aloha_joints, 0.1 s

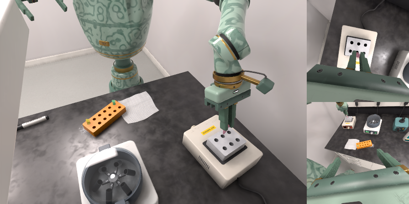R joints 72 41 -49 133 -122 83 -11, 377 -28 334, 25 75 -62, 95 -30 2, 110. L joints 95 71 -101 69 -123 80 29, 497 620 142, 21 24 -95, 77 -64 1, 12. Torso joints 411. Camera 870 557 540, -67 -28 -69, -36 93 -2
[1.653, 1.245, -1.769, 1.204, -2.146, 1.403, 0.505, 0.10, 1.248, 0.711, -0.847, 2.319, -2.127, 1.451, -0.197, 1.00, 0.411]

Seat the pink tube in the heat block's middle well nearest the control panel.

[1.638, 1.237, -1.767, 1.193, -2.138, 1.385, 0.512, 0.07, 1.248, 0.711, -0.847, 2.319, -2.127, 1.451, -0.197, 1.00, 0.411]
